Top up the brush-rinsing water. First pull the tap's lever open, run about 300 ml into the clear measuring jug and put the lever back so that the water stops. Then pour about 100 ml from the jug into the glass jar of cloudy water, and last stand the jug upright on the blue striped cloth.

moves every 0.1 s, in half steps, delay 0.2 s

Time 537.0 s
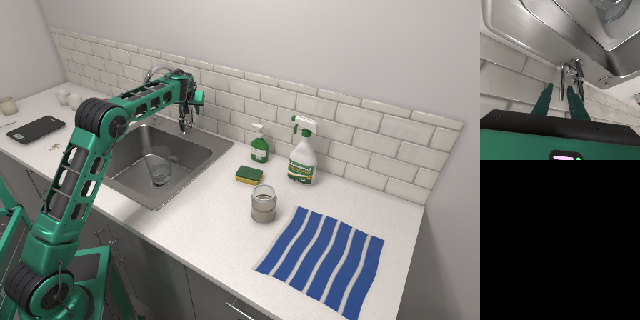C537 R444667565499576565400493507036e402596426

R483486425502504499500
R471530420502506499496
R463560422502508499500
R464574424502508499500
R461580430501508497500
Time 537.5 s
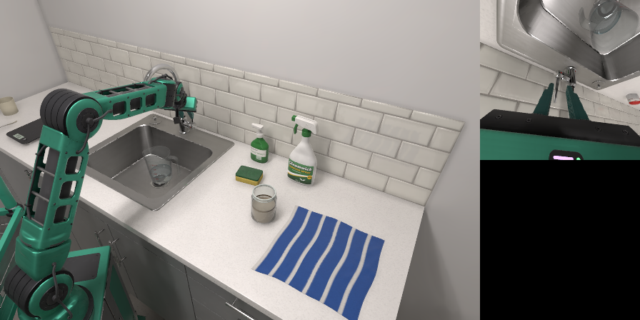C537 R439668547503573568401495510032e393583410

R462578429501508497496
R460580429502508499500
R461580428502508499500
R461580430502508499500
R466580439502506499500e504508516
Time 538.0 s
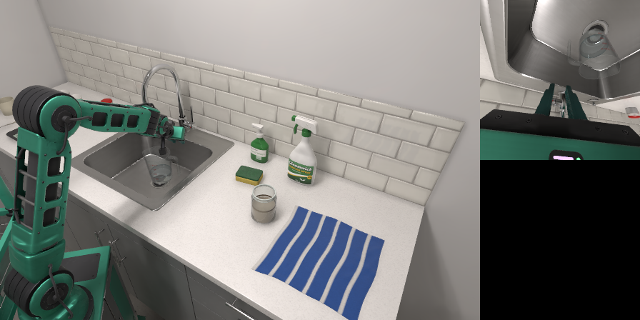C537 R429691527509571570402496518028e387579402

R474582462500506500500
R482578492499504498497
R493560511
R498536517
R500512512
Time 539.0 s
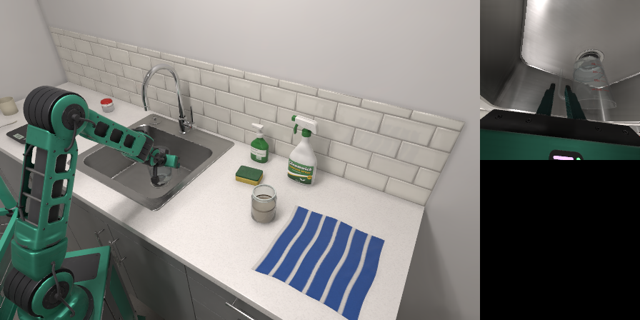C537 R425711523513571570402497521025e388582410

R498514517500502500500
R502530531
R504538539
R508544542
R505536536
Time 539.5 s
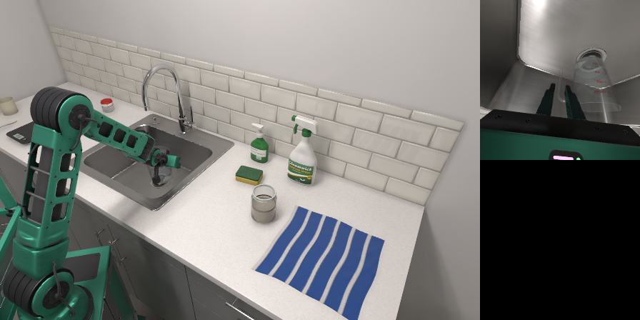C537 R426716529513571569402496522025e391586417

R502526529
R499518519
R499508510
hold
hold
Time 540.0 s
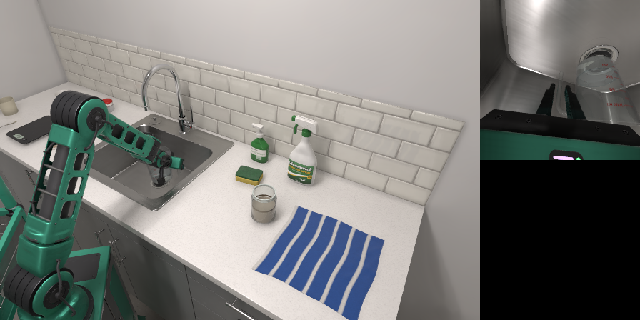C537 R427723535513571569403496522025e394592425

R497498499500500500475
hold
hold
hold
hold
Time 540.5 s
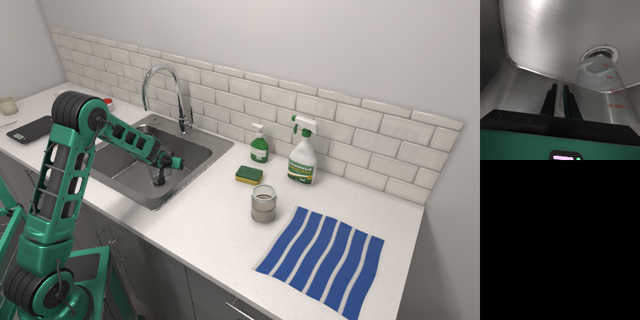C537 R427723535513571569403496522009e394592425

hold
hold
hold
R498486501
R498470501
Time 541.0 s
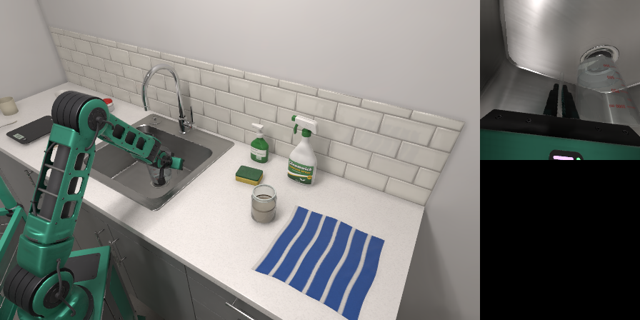C537 R427723535513571569403496522009e394592425

R497442499
R497424499502502503500
R497428499
R497452502
R496478500
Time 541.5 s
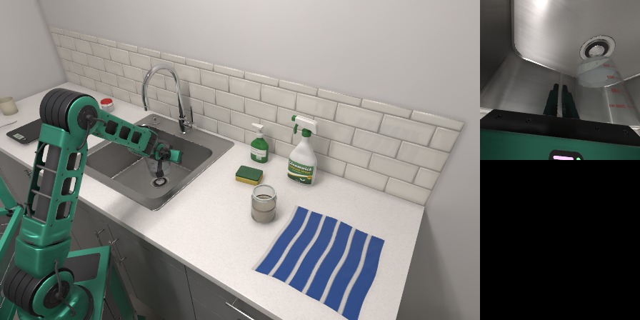C537 R427710535514571569403497523009e390586417

hold
R497498499
hold
hold
R497496499502500503500
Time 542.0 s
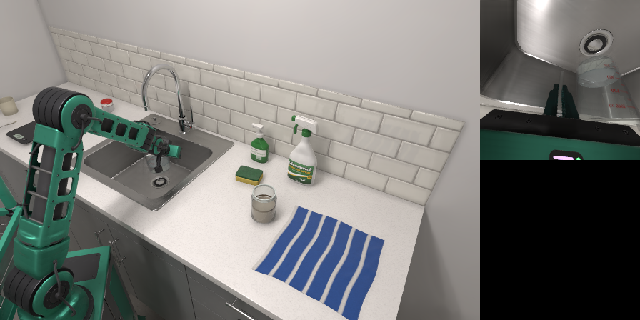C537 R427708535514571569403497523009e389585416

R499492494
R503484485502502503500
R512470468501508502500
R524454449500514500500
R533438433498516501500
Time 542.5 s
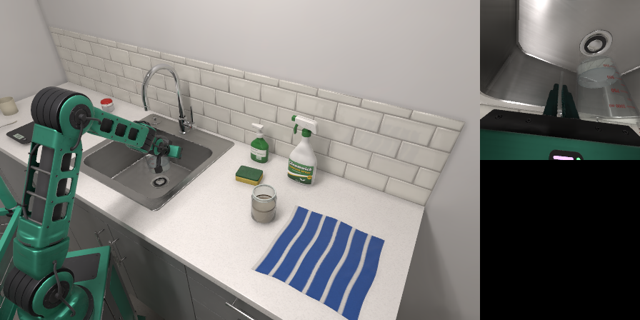C537 R429704531516570569403497526009e389584413

R542430419498518501500
R544430415500520500500
R542430412500522500500
R545434413500522500500
R545434408500522500500
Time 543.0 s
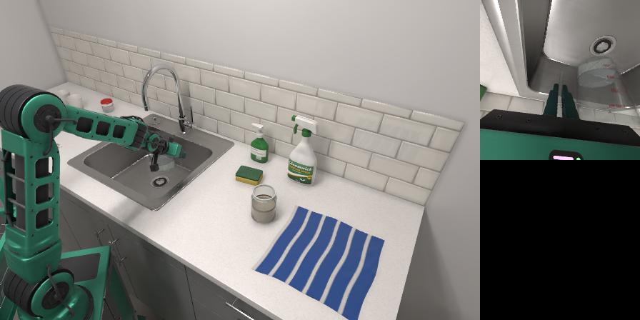C537 R440688510528571564409499542009e381574394

R545438408500522500500
R547440404500522500500
R549444403500522500500
R548448402500522500500
R546452403500522500500
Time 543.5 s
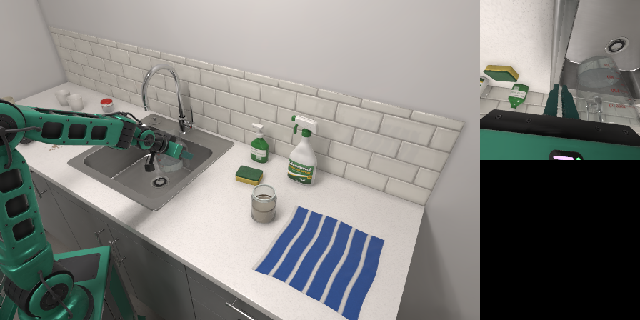C537 R453674486541571557418501558009e371570374

R550456398500524500500
R549460399500522500500
R549466396500522500500
R549472392500522500500
R548480395500522500500
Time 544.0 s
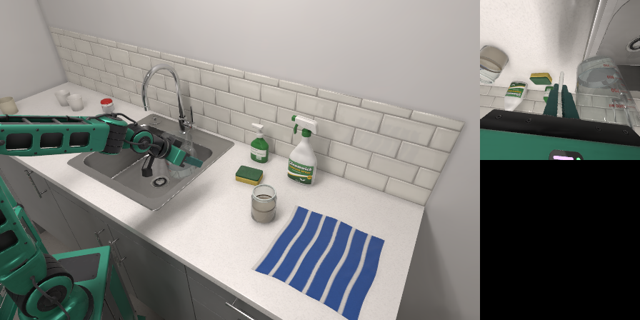C537 R466665459552571547431503572009e362569360

R550484394500522500500
R552490393500520500500e510500497
R552492393499520498500e516500500
R551494395499520498500
R556492395500522500500
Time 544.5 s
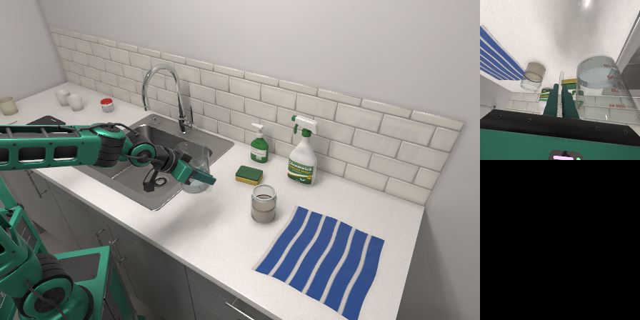C537 R478663435560571537443505582009e357569352

R560492395500522500500
R558490400500522500500
R561490401500522500500
R567490403500522500500
R572490404499520498500
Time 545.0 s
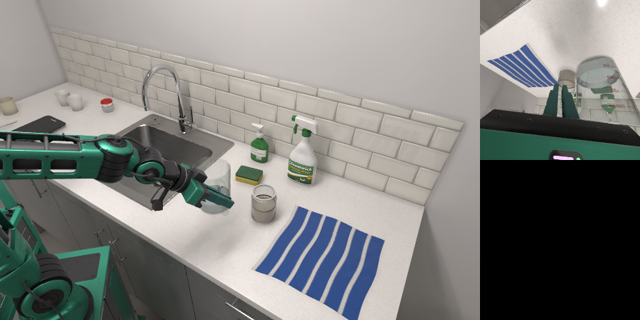C537 R494661408566571524460507591009e357569353

R575488409499520498500
R577486413500520500500
R579486416499522498500
R579482416496522498500
R574474428489520497500
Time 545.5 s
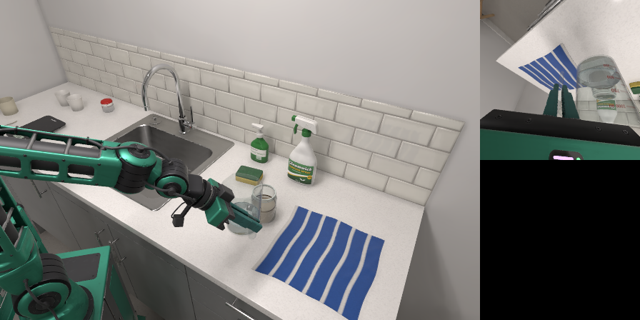C537 R514660385569571510477509597009e368569360

R560464443478516498500
R541458467470510496500
R516456491469504494500
R499462507475500493500
R494472510484500495500
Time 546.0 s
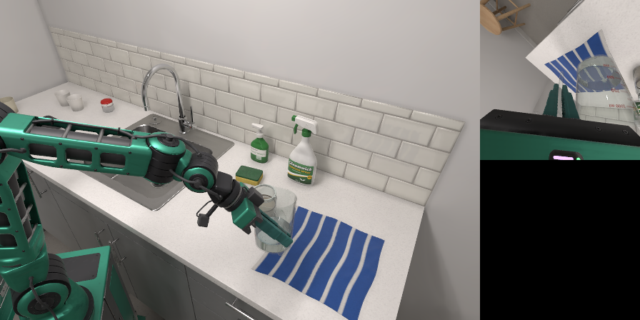C537 R528651372571568484489533594009e378570368

R495482507492500498500
hold
hold
R497496502503500498500
hold
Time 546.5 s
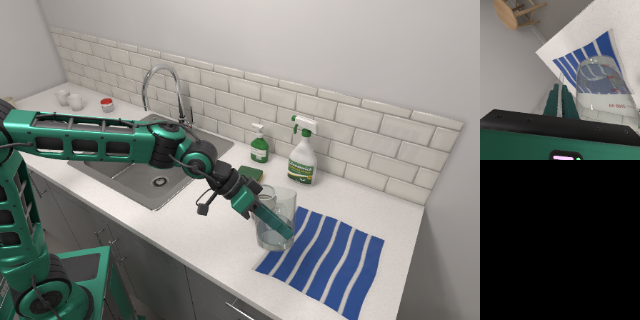C537 R528649373572566480489539591009e378570369

hold
R494492506497500499500
R493490513492500498500
R493486529482498496500
R493482541473500497500
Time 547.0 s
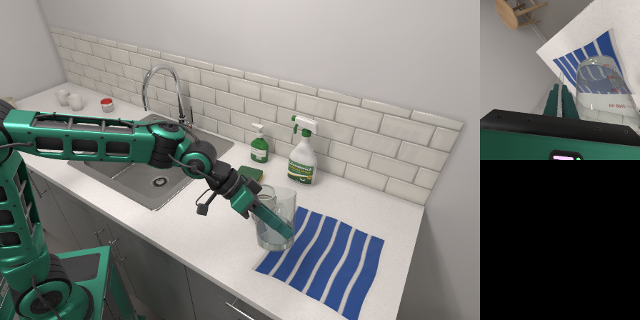C537 R528648374573565478490542590009e378570370

R491478553466500496500
R490478556463500496500
R490476556464500493500
R492476551465500495500
R491474542468500495500e539528586
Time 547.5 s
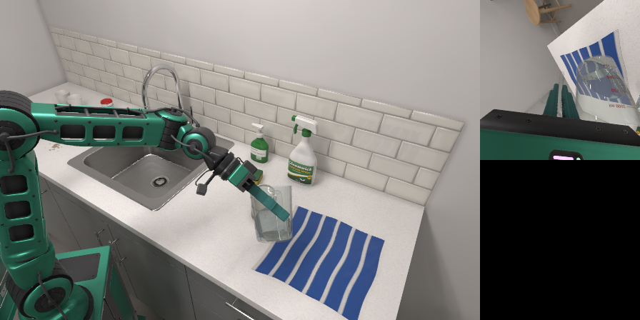C537 R527644386575553461491567573009e384572382

R492472534472500495500
R493474529476500495500
R494474522479500496500
R496476521480500497500
R494476517482500496500
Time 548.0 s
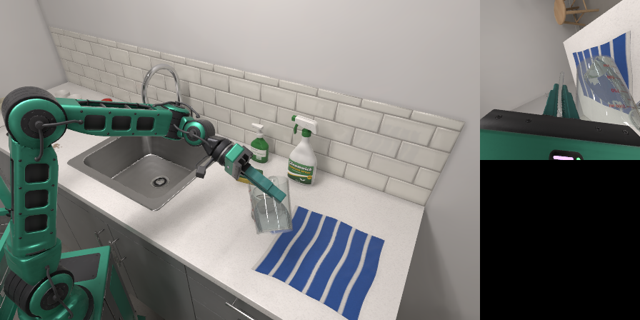C537 R526638395577538448494585553009e387576395

R494480517485500497500
R494480515486500496500
R495482512489500497500
R494484510490500499500
R496490505495500498500
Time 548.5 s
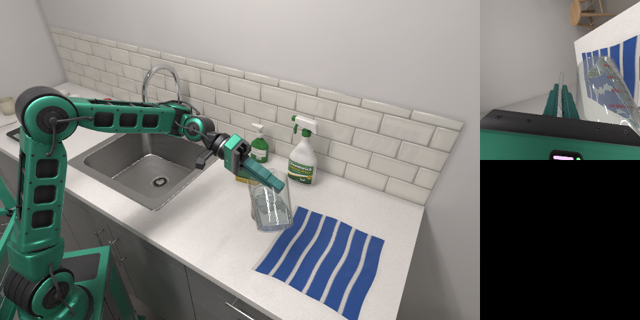C537 R526634398577530444495591542009e389579402

hold
hold
hold
hold
hold
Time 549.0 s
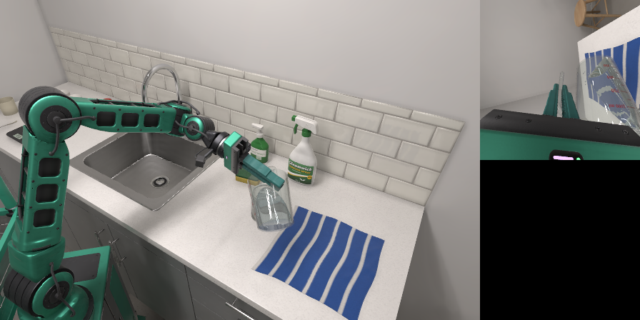C537 R525633399578528443496592539009e389579403

hold
hold
hold
hold
hold
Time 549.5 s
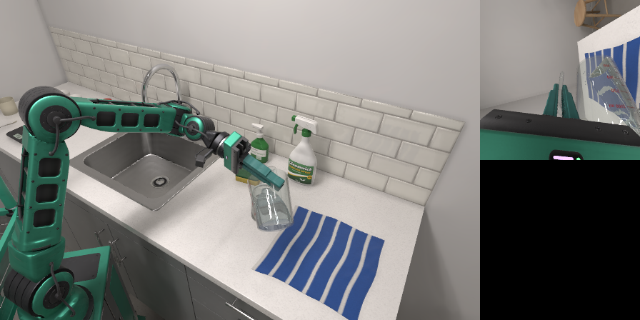C537 R525633399578528443496592540009e389579403

hold
R496500498503500501500
R498504492507500501500
R497512483514500501500
R498520476523500503500
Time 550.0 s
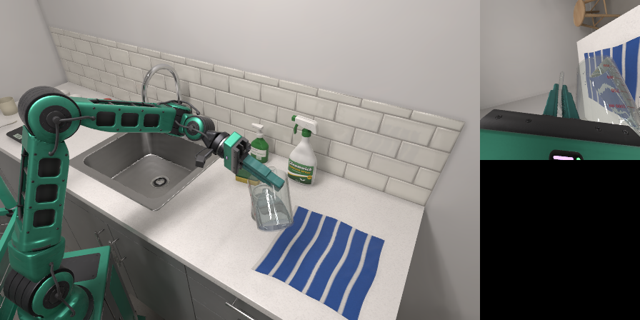C537 R526634398577530444495591542009e389579402

R498524471527500503500
R500526468530500504500
R500526468532500505500
R502522462535500505500
R500518459537500504500
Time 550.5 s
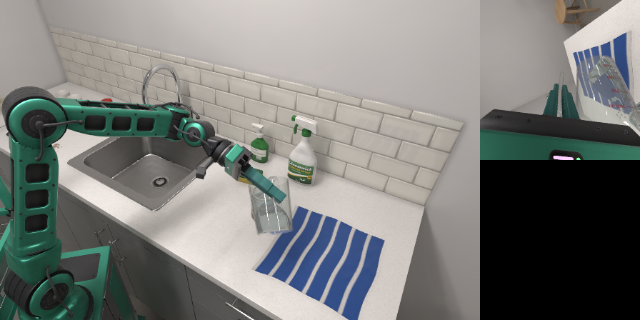C537 R526642390576546454493576564009e386575390

R501516453537500504500
R502514451537500504500
R502514451537500504500
R501510453534500504500
R501508461529500502500
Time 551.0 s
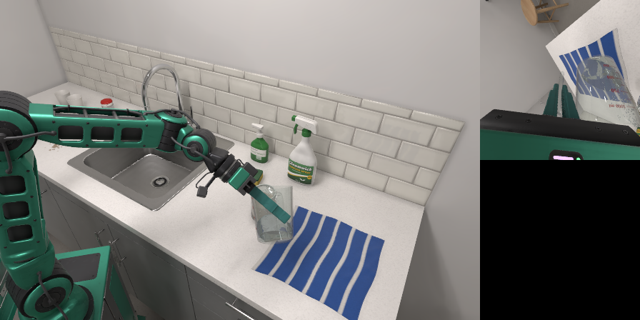C537 R528647380574560470491554584009e381571375

R499506473522500502500
R497502483514500501500
R496496493
R496496498
R497496502502500499500
